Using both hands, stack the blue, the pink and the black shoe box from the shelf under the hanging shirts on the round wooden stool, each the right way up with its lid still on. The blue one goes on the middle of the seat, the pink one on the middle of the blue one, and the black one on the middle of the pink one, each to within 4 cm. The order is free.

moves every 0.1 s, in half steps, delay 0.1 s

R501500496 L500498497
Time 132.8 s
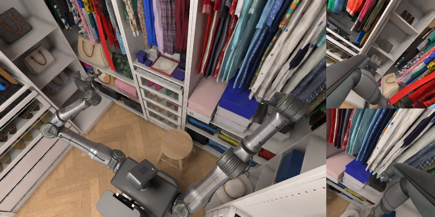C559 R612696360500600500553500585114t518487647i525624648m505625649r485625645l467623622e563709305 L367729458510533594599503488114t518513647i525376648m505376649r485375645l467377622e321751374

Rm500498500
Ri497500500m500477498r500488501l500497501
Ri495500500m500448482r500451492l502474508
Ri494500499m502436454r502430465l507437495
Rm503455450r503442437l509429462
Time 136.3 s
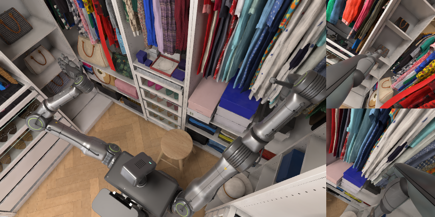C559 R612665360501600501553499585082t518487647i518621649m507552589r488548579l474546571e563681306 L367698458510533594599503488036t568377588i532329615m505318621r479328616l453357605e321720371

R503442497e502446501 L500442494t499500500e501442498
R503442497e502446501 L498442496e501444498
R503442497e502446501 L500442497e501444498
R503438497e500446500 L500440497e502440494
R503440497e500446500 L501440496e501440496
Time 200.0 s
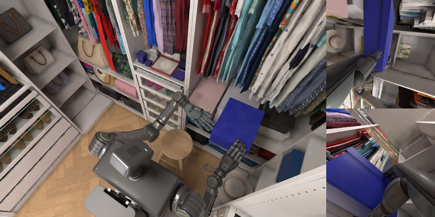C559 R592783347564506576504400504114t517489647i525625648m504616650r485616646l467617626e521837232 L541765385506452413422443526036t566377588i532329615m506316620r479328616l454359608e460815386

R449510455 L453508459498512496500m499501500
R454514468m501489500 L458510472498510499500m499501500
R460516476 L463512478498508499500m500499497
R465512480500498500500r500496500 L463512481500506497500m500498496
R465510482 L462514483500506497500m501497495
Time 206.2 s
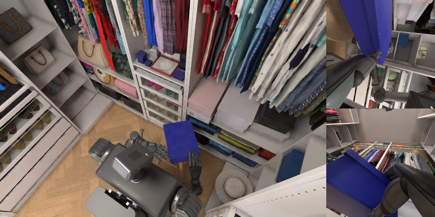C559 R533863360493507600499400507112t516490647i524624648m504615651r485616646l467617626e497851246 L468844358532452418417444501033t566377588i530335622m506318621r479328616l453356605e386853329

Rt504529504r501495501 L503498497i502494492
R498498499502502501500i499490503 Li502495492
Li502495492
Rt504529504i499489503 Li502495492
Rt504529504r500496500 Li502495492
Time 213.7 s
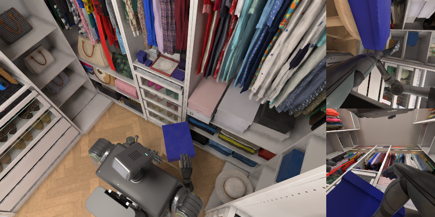C559 R517885365488499599501400499114t518480643i525632644m505632645r485632640l467630617e501854263 L452873357532458415418443498035t566377588i532329615m506318621r479328616l454360608e377852331

hold
hold
R502496486 Ll500501500
R505492473
R508486454 Ll500501500
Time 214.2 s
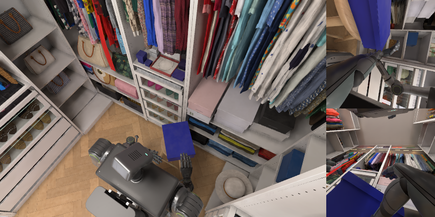C559 R518885365488499599500400499114t518480643i525632644m505632645r485632640l467630617e501854264 L452873357532458415418443498035t566377588i532329615m506318621r479328616l453358606e377852331

R511484445 Ll499495494
R509484447
R507488458
R504492474
Ll500501500
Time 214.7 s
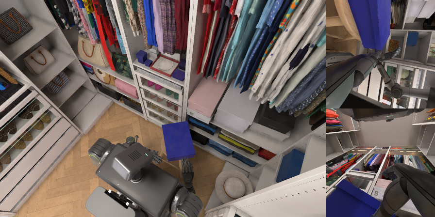C559 R520882355488499599500400499114t518480643i525632644m505632645r485632640l467630617e498853254 L452873357532458415418443498035t566377588i532329615m506318621r479328616l453356604e377852331

hold
Ll500501500
Ll499495494
hold
hold
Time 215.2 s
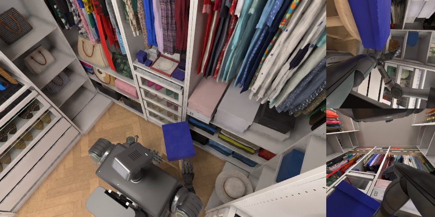C559 R520882354488499599500400499114t518480643i525632644m505632645r485632640l467630617e498852253 L452873357532458415418443498035t566377588i532329615m506318621r479328616l453357605e377852331

hold
R503500500 Ll500501500
hold
Ll500501500
Ll499495494
R498498499
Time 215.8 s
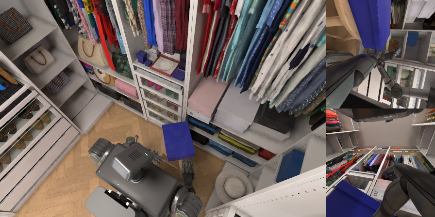C559 R520882354488499599500400499114t518480643i525632644m505632645r485632640l467630617e499853253 L452873357532458415418443498035t566377588i532329615m506318621r479328616l454360608e377852331

hold
Ri500499500m500499500
Rt500501501i498498501m499482501r500490502l500498502 Ll500501500
Rt500504503i496495503m500447488r500453498l501479509
Rt500508504i494494503m501431462r502422468l506434501 Ll500501500
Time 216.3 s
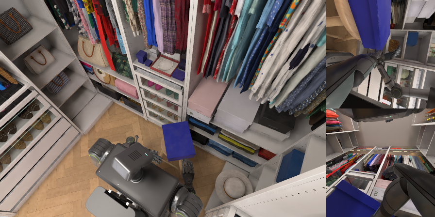C559 R520882354488499599500400499114t518480643i524631644m505627646r485630641l467630618e498853253 L452873357532458415418443498035t566377588i532329615m506318621r479328616l453356605e377852331

Rt500506503i495494502m503446447r502433444l509421468 Ll499495494
Ri497496501m502475459r503467449l506447447
Rm501493481 Ll499495494
Rm500498494l500499483
Rt500501500r501500497 Ll500501500
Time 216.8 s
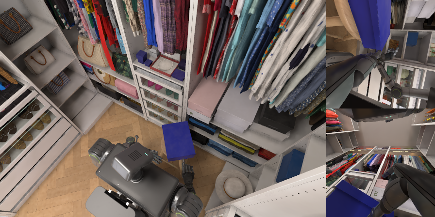C559 R520882354488499599501400499084t518486647i518624647m507553591r488547585l474546578e498853253 L452873357532458415418443498035t566377588i532329615m506318621r479328616l453356604e377852331

Rr501500497l501500498
R500488500l500501497e502490501 L501488498l500497496e500490500
R500474500r500500497l501500498e502476501 L501474498l499495494e500474500
R500456497r500501497l500500498e500458500 L500456497e498458499
R500442497r500500498e497450495 L498442499e497450497
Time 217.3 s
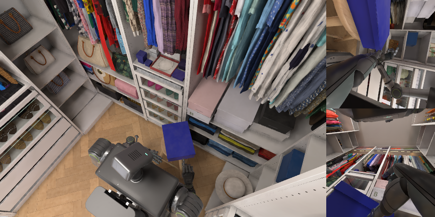C559 R520880354488499599500400499083t518487647i518624648m507552589r489547581l475547572e498851253 L453871357532458415418443498035t566377588i532329615m506318621r479328616l453357606e377850331

R500436497e494446495 L498436499e497448497
R500438500e495448496 L500438500l500501500e497448497
R500446500e500450500 L501446498e498450499
R500450500e502450501 L500450497l499497496e500450500
R500450497e502450501 L500450497l499495494e500450500
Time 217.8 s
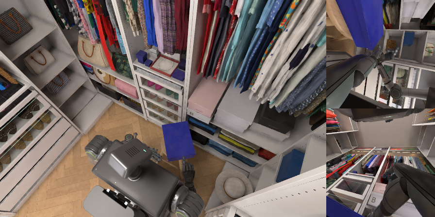C559 R520867354488499599500400499083t518487647i518624648m507552589r489547579l475546571e497839252 L452859357532458415418443498035t566377588i532329615m506318621r479328616l453359607e377839331

R501448498e502450501 L498450499e500448500
R500450497e502450501 L500450500e500450500
R500456500e506452505 L500456500e503450503
R500470500e511460509 L501470498l500501501e505458504
hold
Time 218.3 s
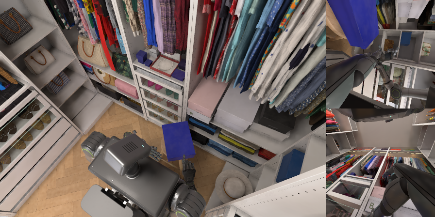C559 R520857354488499599500400499083t518487647i518624648m507552589r489547579l475546571e498828252 L452848357532458415418443498035t566377588i532329615m506318621r479328616l453356604e377827331

hold
Ll499496494
L498496499
hold
hold
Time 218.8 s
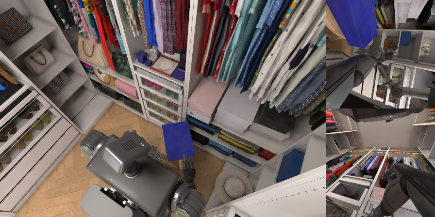C559 R520855354488499599500400499083t518487647i518624648m507552589r489547579l475546571e499825253 L453846357532458415418443498035t566377588i532329615m506318621r479328616l453357606e377824332

R507484517500494497500t500504501i500496501 L505490515508502497500
R515470537497488495500t500505501i500495501 L514480533515506492500
R527448566494482489500i500496501 L522468557526508486500
R536434587488480487500t500504501i500496501 L528458575534512482500
R542418606485482484500t500504501i500495501m500500499 L534448591543514479500
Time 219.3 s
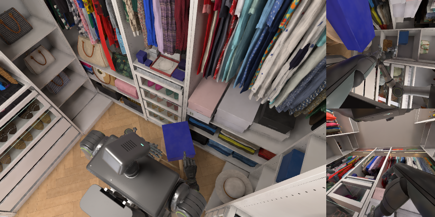C559 R522851360482501598498400501076t518492648i518619649m507552589r489547579l475546571e501826255 L454844362528464411416446496035t566377588i532329615m506318621r479328616l453357605e379825337

R545410616482486481500t500511502i500488502m500500497r499501497l500500498 L536440601547516477500
R545406622480492483500t500502500i500497500m501500500r499501500l501500500 L540436607548516476500
R544404623479498484500t500502499i500498499m500500501 L540434607549516477500
R542402622479506487500i500500499r500500501l500500501 L540430607549514477500
R541400621481514491500t500502500i500497500 L540428607551514478500
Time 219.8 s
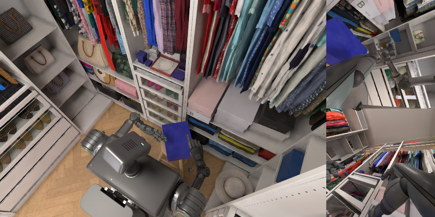C559 R531833386473518595484402514066t518498649i518611650m508552588r488548579l475546571e511827266 L461833384513494401407464490035t566377588i532329615m506318621r479328616l453357605e385823363

R542402619483520493500t500505500i500496500 L538428605551514478500
R540406615486524495500i500495500 L536430601550512480500
R538418605489524498500i500496500 L531438589544510483500
R533430590491522498500t500504500i500495500 L528446575539508486500
R527446569493518499500t500507500i500493496 L519458557530508489500
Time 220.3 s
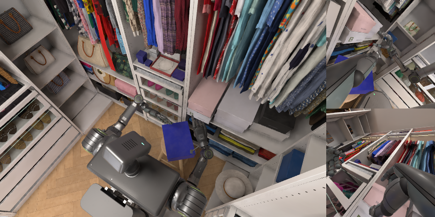C559 R540813412486532594482406529057t518504648i518605649m507552589r488548579l474546571e515826283 L469820407505530405402483490035t566377588i532329615m506318621r479328616l453357605e393814389

R519460551496514499500t500509497i500491491 L515468540522506493500
R512476529t499510490i500491486 L508480521514502496500
Rt500511484i500495491 L503490508
R502496501500502500500t501508483i501496492
Rt501504490i501497493
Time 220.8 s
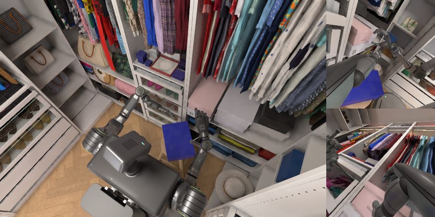C559 R545806424495535594484407534036t518518639i518592636m507552589r488548579l474546571e517825292 L472814417503546411401490491035t566377588i532329615m506318621r479328616l453357605e396809398

Rt501506494i500497501m500500499r500500499l501500499
Rt500510497i500493503m500500496r500500497l501500497
Rt499500502i500499499m501500500r501500500l501500500
Rt500502502i502494494m500500499r500500499l500500499 L501498496
Rt500494501i500504496m500500502r500500502l500500502 L502498494
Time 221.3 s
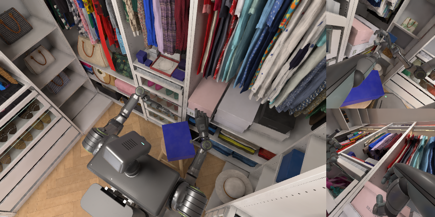C559 R545806424495535594484407534024t519527629i519585632m508552587r489548577l475546570e516825293 L472814417503545411401490491035t566377588i532329615m506318621r479328616l453356605e396809398

Rl500500501
Rt500496499
hold
hold
R512498508
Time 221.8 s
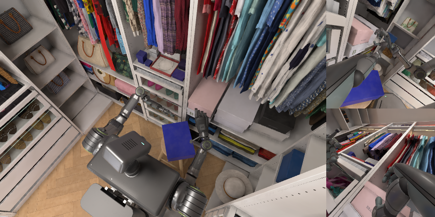C559 R545806424495535594484407534030t519523628i519589630m507552588r488548579l475546571e516825293 L472814416503545411401490491035t566377588i532329615m506318621r479328616l453356605e396809398

R523500520
R538500533
R544500541500498500500 L501498498
R541498541
R534498537
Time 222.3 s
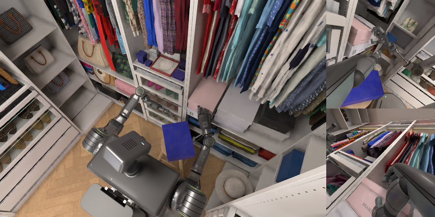C559 R551806430494535594484407534030t519523628i519589630m507552588r488548579l475546571e524823297 L472814416503545411401490491035t566377588i532329615m506318621r479328616l453356605e396809398

R525498532
R519496527
R512496516
hold
hold
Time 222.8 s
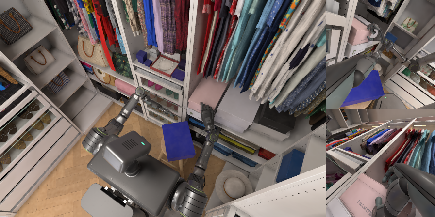C559 R556806437494535593484407534030t519523628i519589630m507552588r488548579l475546571e532821303 L472814416503545411401490491035t566377588i532329615m506318621r479328616l453356605e396809398

hold
R503500503
R505500507
hold
hold
hold
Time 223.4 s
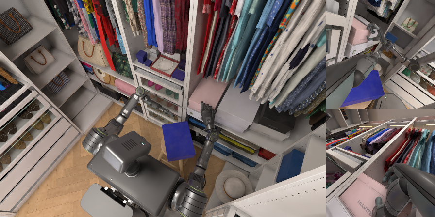C559 R557806438494535593484407534030t519523628i519589630m507552588r488548578l475546571e533820304 L472814416503545411401490491035t566377588i532329615m506318621r479328616l453356605e396809398

R500498500r499500500
hold
Rt500501500i500498500
Ri500499500
R502498501t500503500i500497499m500500498r501500499l500500499
Rt500507499i501494498m500500496r501500496l501500497
Rt501510498i502490497
R501498498t501509498m500500496r500500497l501501497
Rt501507498i501494499m500500496r500500497l501501497
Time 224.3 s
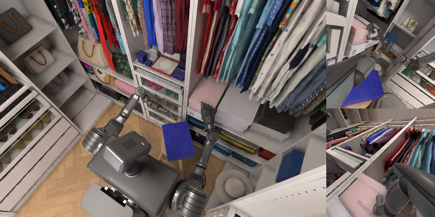C559 R557806438494535593484407534019t520530627i520582628m507552585r489548575l475546568e533820304 L472814416503545411401490491035t566377588i532329615m506318621r479328616l453356605e396809398

Ri501495499m500500496r500500497l501501497
Rt499494502i499501502m500500506r500500505l500499504
R501498498t500498501i500498501m500500505r499500504l500499504
Rt500502499i500495499m500500501r499501500l500501500
Rt501506498i501493498m500500496r500500497l501500497
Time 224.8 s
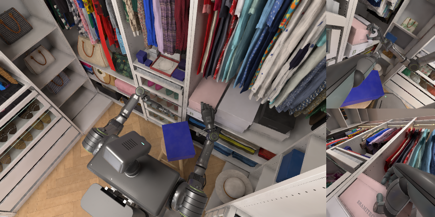C559 R557806438494535593484407534017t520531628i520580629m507552586r488548576l475546569e533820304 L472814416503545411401490491035t566377588i532329615m506318621r479328616l453356605e396809398

Rt501508498i502491497r500500497l501501497
R501500498i502491497m500500496r500501497l500501497
Rm500500496r500501497l500500497
R500498497r500501497l500500497
Ri501491497m500500497r500501497l500501497
